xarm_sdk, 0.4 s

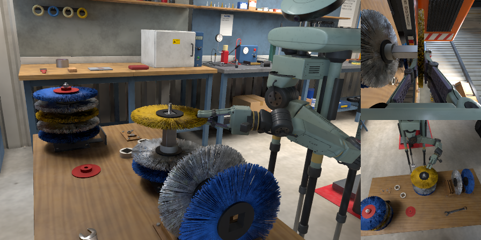R 695 213 232, 91 -40 0, 0 0 100, 11. Base. Camera 1053 1009 502, -32 -90 -31, -95 32 4
arm.set_servo_cartesian([695.0, 212.6, 232.2, 89.9, -0.2, 66.1])
arm.set_gripper_position(81)
base.move(0.0, 0.0, 0.0)

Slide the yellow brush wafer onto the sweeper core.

arm.set_servo_cartesian([695.1, 212.8, 157.2, 89.7, -0.2, 66.1])
arm.set_gripper_position(2)
